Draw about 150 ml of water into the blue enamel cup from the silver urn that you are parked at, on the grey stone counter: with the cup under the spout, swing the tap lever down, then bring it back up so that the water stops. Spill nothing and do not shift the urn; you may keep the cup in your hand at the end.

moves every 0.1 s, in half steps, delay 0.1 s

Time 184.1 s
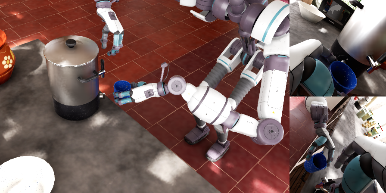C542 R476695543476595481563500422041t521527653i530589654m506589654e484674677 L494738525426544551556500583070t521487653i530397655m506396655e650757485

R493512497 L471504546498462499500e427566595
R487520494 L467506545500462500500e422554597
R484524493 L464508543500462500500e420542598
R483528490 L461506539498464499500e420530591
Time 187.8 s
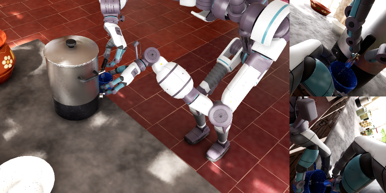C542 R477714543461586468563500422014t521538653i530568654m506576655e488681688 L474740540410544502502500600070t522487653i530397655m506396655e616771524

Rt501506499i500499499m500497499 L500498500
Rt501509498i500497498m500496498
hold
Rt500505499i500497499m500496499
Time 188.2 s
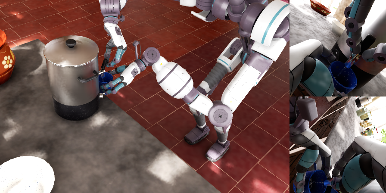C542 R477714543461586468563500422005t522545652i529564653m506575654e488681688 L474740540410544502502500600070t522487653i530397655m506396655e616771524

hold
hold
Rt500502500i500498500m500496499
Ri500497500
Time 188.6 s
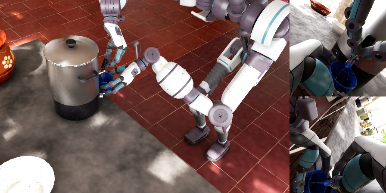C542 R477714543461586468563500422002t522547651i530563653m506575655e488681688 L474740540410544502502500600070t522487653i530397655m506396655e616771524

Rt500503499m500495498
Rt500499500i500500501m500496499 L500500500
Rt500498500m500497499
hold
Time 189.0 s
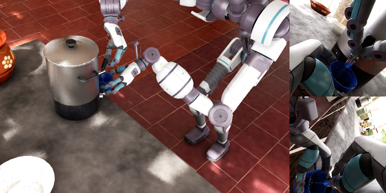C542 R477714543461586468563500422002t522546652i530563654m506574655e488681688 L474740540410544502502500600070t522487653i530397655m506396655e616771524

Rt500503500i500497499m500495499
Rt501505499i500496498m500495498
hold
Rt500503499i500498499m501495498
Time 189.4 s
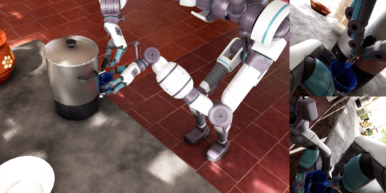C542 R477714543461586468563500422001t522547652i530562654m505574655e488681688 L474740540410544502502500600070t522487653i530397655m506396655e616771524

Rt500499501i500500501m501496499
hold
Ri500499500m500496499
Rt500503499i500497498m500495498
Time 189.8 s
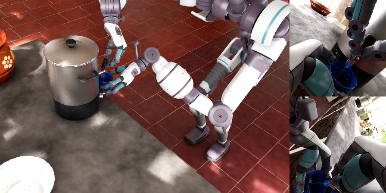C542 R477714543461586468563500422002t521546653i530563655m506574655e488681688 L474740540410544502502500600070t522487653i530397655m506396655e616771524

Rt501506498i500496498m500494498
hold
Rt501500500i500499500m500495499
Rt500499501i500499500m500496499
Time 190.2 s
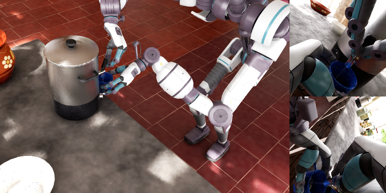C542 R477714543461586468563500422000t522547652i530562654m506574655e488681688 L474740540410544502502500600070t522487653i530397655m506396655e616771524

hold
hold
R497500501t501504499i499497499m500495498
Rt501507497i499495498m500494497
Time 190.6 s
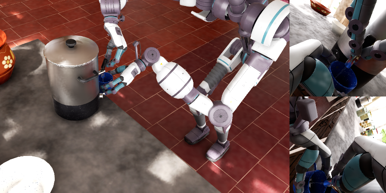C542 R477714543461586468563500422002t521546653i530562654m506574656e488681688 L474740540410544502502500600070t522487653i530397655m506396655e616771524

Rt501506498i499496499
Rt500499500i500500499m501496499
Ri500500499
hold
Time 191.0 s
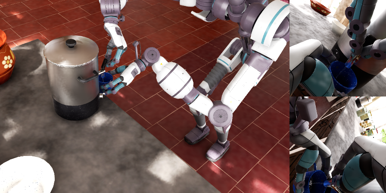C542 R477714543461586468563500422001t521546652i529562654m506573655e488681688 L474740540410544502502500600070t522487653i530397655m506396655e616771524

Rt501501500i500499500m500496498
Rt501504499i500496500m500494498
Rt501506498i500495498m500494497
Ri500496498m500494498
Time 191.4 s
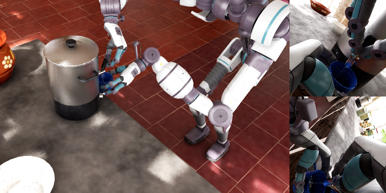C542 R477714543461586468563500422000t521547652i530562655m506573656e488681688 L474740540410544502502500600070t522487653i530397655m506396655e616771524

Rt501499500i500500499m500496498
hold
Ri500499500
Rt500501500
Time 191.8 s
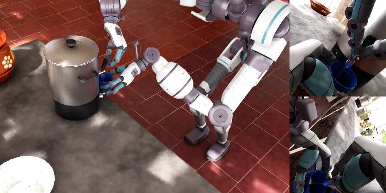C542 R477714543461586468563500422001t521546652i530562654m506573655e488681688 L474740540410544502502500600070t522487653i530397655m506396655e616771524

Rt501504499i500497499m500495498
Rt501507498i500495498m500494498
Rt501505499i500496499
Rt500499500i499500500m500496499
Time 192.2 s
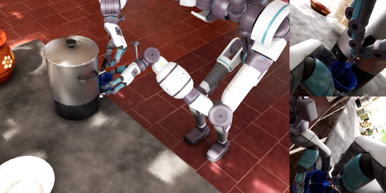C542 R477714543461586468563500422000t521547652i530562654m506573655e488681688 L474740540410544502502500600070t522487653i530397655m506396655e616771524

Ri499500500
hold
Rt501501500i500499499
Rt501505499i500496499m501494498
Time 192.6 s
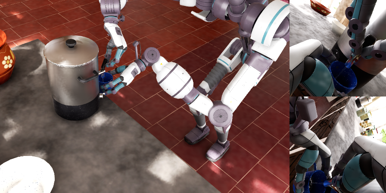C542 R477714543461586468563500422002t521546652i529562654m505573656e488681688 L474740540410544502502500600070t522487653i530397655m506396655e616771524

Rt501507498i500495498m501494497
Rt501501500i500499499m500496498
Rt501499500
hold
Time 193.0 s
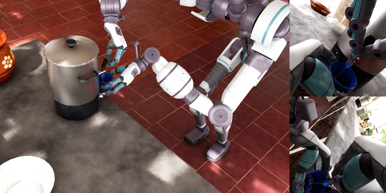C542 R477714543461586468563500422000t521547652i530562654m506573655e488681688 L474740540410544502502500600070t522487653i530397655m506396655e616771524

Ri500499500
Rt501501500
Rt501505499i500496499m501494498
Rt501506498i500495498
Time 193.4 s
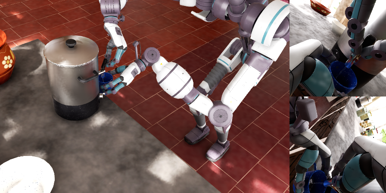C542 R477714543461586468563500422001t521546652i530562654m505573655e488681688 L474740540410544502502500600070t522487653i530397655m506396655e616771524

Rt501504499i500497499
Rt500499501i500499500m500496499
hold
Lt500481498
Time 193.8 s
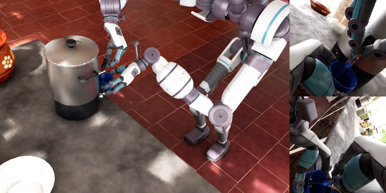C542 R477714543461586468563500422000t521547652i530562654m506573656e488681688 L474740540410544502502500600070t522487653i530397655m506396655e616771524

Rt501502499
Rt501505498i500497498m500494497
Rt501506498i499496498
Rt501500500i499500500m500496498
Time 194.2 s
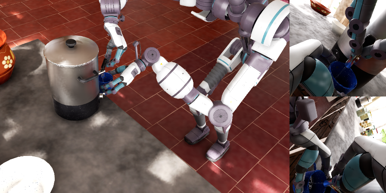C542 R477714543461586468563500422000t521547652i530562654m506573656e488681688 L474740540410544502502500600070t521487653i530397655m506396655e616771524

hold
Ri500499500
Rt501500500
Rt501501500i500498499
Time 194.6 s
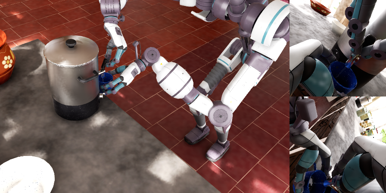C542 R477714543461586468563500422001t521546652i529563654m506573655e488681688 L474740540410544502502500600070t521487653i530397655m506396655e616771524

Rt501505499i500496498m500494498
Rt501504499
Rt501500500i501500500m500496499
Lt502480498i499513499
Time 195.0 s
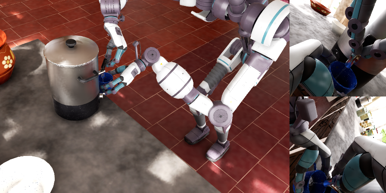C542 R477714543461586468563500422000t521547652i529562654m505573655e488681688 L474740540410544502502500600070t521487653i530397655m506396655e616771524

Ri500499500
Rt501501499
Rt501505499i499496499m501494498
Rt501506498i499495498m501494497
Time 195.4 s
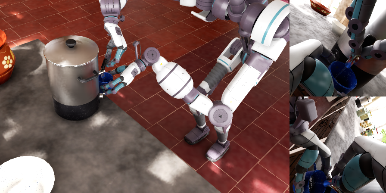C542 R477714543461586468563500422001t521546652i530562654m505573656e488681688 L474740540410544502502500600070t521487653i529397655m506396655e616771524

Rt501500500i500499499m500496498
Rt501499500
hold
Ri500499500
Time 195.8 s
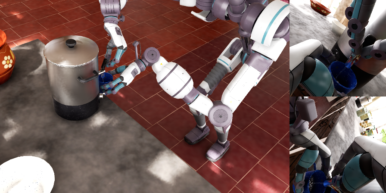C542 R477714543461586468563500422001t521546652i530562654m506573655e488681688 L474740540410544502502500600070t521487653i529397655m506396655e616771524

Rt501503499i500498499m500495498
Rt501506499i500496499m500494498
hold
Rt500499501i500499500m501496499
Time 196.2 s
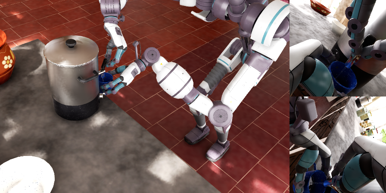C542 R477714543461586468563500422000t521547652i530562654m505573655e488681688 L474740540410544502502500600070t521487653i529397655m506396655e616771524

Rt500499500
hold
Rm500496498
Rt501504499i499497499m500495498
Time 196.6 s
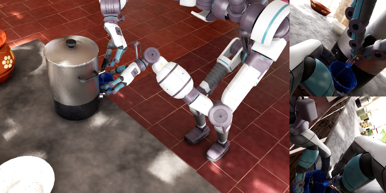C542 R477714543461586468563500422001t521546652i530562654m506573656e488681688 L474740540410544502502500600070t521487653i529397655m506396655e616771524

Rt501507498i499496498m500494497
Rt501504499i500497499m500495498
Rt501499500i501500500m500496499
hold
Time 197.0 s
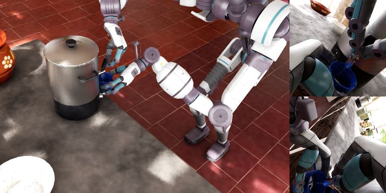C542 R477714543461586468563500422000t521547652i530562654m506573655e488681688 L474740540410544502502500600070t521487653i529397655m506396655e616771524

Ri500499499
Rt500502500
Rt501505499i499497499m500494498
Rt501507498i499496498m500494497
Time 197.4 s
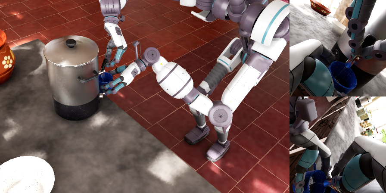C542 R477714543461586468563500422001t521546652i530562654m506573656e488681688 L474740540410544502502500600070t521487653i529397655m506396655e616771524

Rt501503499i499497499
Rt500499500i500499500m500496498
Ri500499500
hold
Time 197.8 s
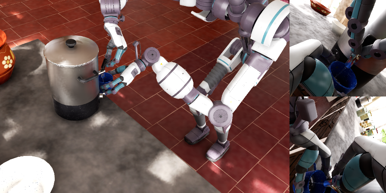C542 R477714543461586468563500422000t521547652i529562654m505573655e488681688 L474740540410544502502500600070t521487653i529397655m506396655e616771524

Rt501501500
Rt501505499i500497499m501495498
Rt501507498i500496498m501494498
Rt501503499i500497499m500495498
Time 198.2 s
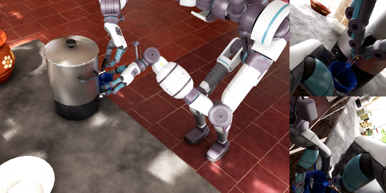C542 R477714543461586468563500422001t521547652i530562654m505573655e488681688 L474740540410544502502500600070t521487653i529397655m506396655e616771524

Rt501499500i500499500m500496499
Ri500499500
hold
Rt501502500m500495498
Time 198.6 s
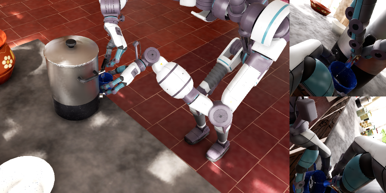C542 R477714543461586468563500422001t521546652i530562654m506573656e488681688 L474740540410544502502500600070t521487653i529397655m506396655e616771524

Rt501506498i500496498m500494497
Rt501507498
Rt501500500i499500500m501496498
Ri499500500
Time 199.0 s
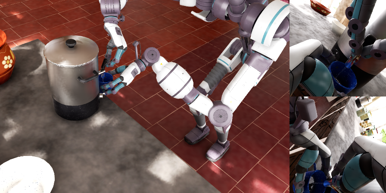C542 R477714543461586468563500422000t521548652i530561654m505573655e488681688 L474740540410544502502500600070t521487653i529397655m506396655e616771524

Ri500499500m500496499
hold
hold
Rt501504499i500497499m500495498
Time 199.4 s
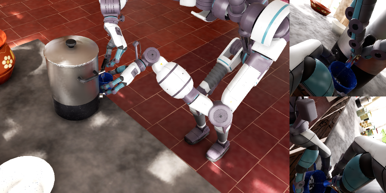C542 R477714543461586468563500422001t521546652i530562654m505573656e488681688 L474740540410544502502500600070t521487653i529397655m506396655e616771524

Rt501506498i500495498m501494497
Rt501503499i500498499m501495498
Rt500499501i499500500m500496499
hold
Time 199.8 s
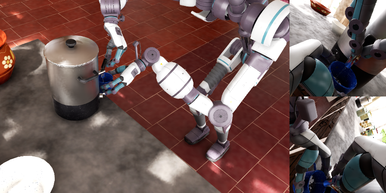C542 R477714543461586468563500422000t521547652i530562654m506573655e488681688 L474740540410544502502500600070t521487653i529397655m506396655e616771524

Rt501500500
Rt501502499i500498499m501495498
Rt501506498i500496498m501494497
Rt501506498i500495498
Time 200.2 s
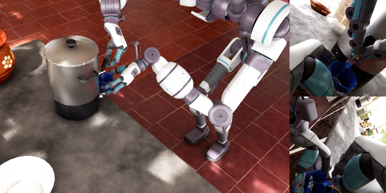C542 R477714543461586468563500422001t521546652i529562654m506573656e488681688 L474740540410544502502500600070t521487653i529397655m506396655e616771524

Rt501500500i501500500m500496498
hold
Ri500499500
hold
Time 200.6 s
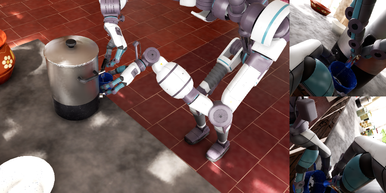C542 R477714543461586468563500422001t521547652i530562654m506573655e488681688 L474740540410544502502500600070t521487653i529397655m506396655e616771524

Rt501504499i499497499m500495498
Rt501506498i500495498m500494498
Rt501502499i500498499m500495498
Rt500499501i500500499m500496499
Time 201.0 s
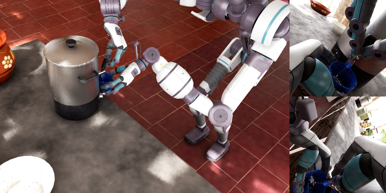C542 R477714543461586468563500422000t521547652i530561654m506573655e488681688 L474740540410544502502500600070t521487653i529397655m506396655e616771524

Rt500499501
Rt501500500
Rt501502499i500498500m500495498
Rt501506498i500496499m501494497
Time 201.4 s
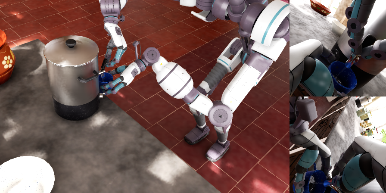C542 R477714543461586468563500422002t521546653i530562654m505573656e488681688 L474740540410544502502500600070t521487653i529397655m506396655e616771524

Rt501506498i500495498
Rt501501499i500499499m500495498
Rt501499500i499500500m500496499
hold
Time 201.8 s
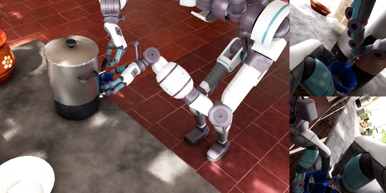C542 R477714543461586468563500422000t521547652i530562653m506573655e488681688 L474740540410544502502500600070t521487653i529397655m506396655e616771524

Ri500499500
Rt501503500i500498499m500495498
Rt501506499i500496499m500494498
Ri500496499
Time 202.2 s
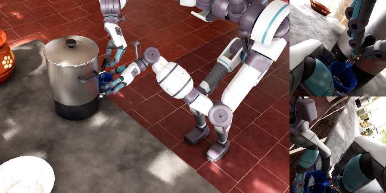C542 R477714543461586468563500422001t521546652i530562654m506573656e488681688 L474740540410544502502500600070t521487653i529397655m506396655e616771524

Rt500499500i500499500m500496498
hold
hold
Rt501501500
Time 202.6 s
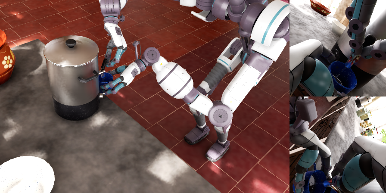C542 R477714543461586468563500422001t521546652i530562654m505573655e488681688 L474740540410544502502500600070t521487653i529397655m506396655e616771524

Rt501505499i500497499m501495498
Rt501507498i500496498m501494498
hold
Rt501501500i500499500m500495499
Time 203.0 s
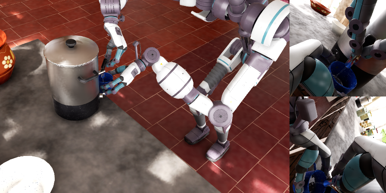C542 R477714543461586468563500422000t521547652i530561654m506573655e488681688 L474740540410544502502500600070t521487653i529397655m506396655e616771524

Rt501499500i500499500
hold
hold
hold
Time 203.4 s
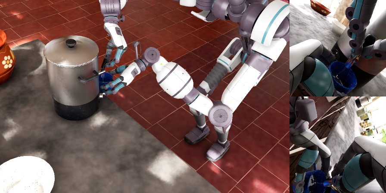C542 R477713543461586468563500422001t521546652i530562654m506573656e488681688 L474740540410544502502500600070t521487653i529397655m506396655e616771524

hold
Rt501502500m500495498
Rt501506499i500496499m500494498
Rt501501500i500499500m500496498
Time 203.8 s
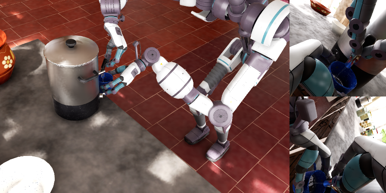C542 R477713543461586468563500422001t521546652i530561654m506573656e488681688 L474740540410544502502500600070t521487653i529397655m506396655e616771524

hold
hold
hold
Rt501503499i500498499m500495498
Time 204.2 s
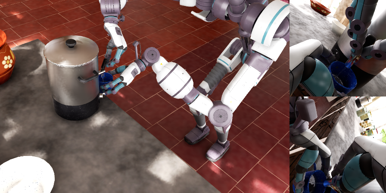C542 R477714543461586468563500422001t521546653i530562654m506573656e488681688 L474740540410544502502500600070t521487653i529397655m506396655e616771524

Rt501506498i499496498m500494497
Rt501504499i499498499m500494498
Rt501500500i500500499m500496498
Ri500499500
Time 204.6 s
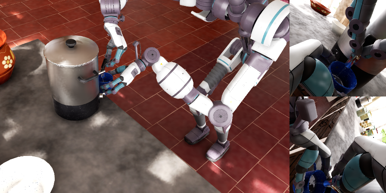C542 R477714543461586468563500422000t521547652i529561654m505573655e488681688 L474740540410544502502500600070t521487653i529397655m506396655e616771524

Rt501500500i500499500
hold
Rt501504499i500497498m501494498
Rt501501500i500499499m501495498
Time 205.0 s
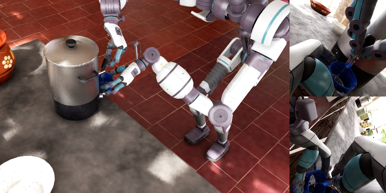C542 R477714543461586468563500422001t521546652i530562654m505573655e488681688 L474740540410544502502500600070t521487653i529397655m506396655e616771524

Rm501495499
Ri500499500
hold
hold
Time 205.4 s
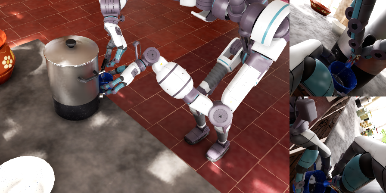C542 R477714543461586468563500422001t521546652i530562654m506573656e488681688 L474740540410544502502500600070t521487653i529397655m506396655e616771524

Rt501504499i500496499m500494498
Rt501507498i500495498m500494497
Rt500501500i500499500m500496498
hold
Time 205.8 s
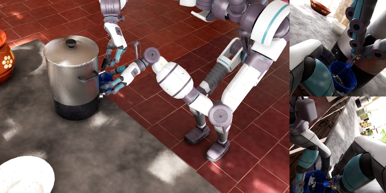C542 R477713543461586468563500422000t521547652i530561654m506573656e488681688 L474740540410544502502500600070t521487653i529397655m506396655e616771524

hold
hold
Rt501504499i499496498m500494498
Rt501507498i499495498
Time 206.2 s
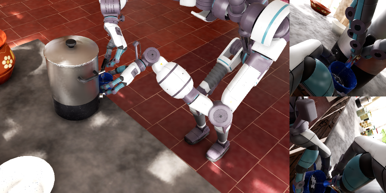C542 R477714543461586468563500422001t521546653i530562655m506573656e488681688 L474740540410544502502500600070t521487653i529397655m506396655e616771524

Rt501503499i500498499m500495498
Rt501500500i500499500m500496498
hold
Ri500499499
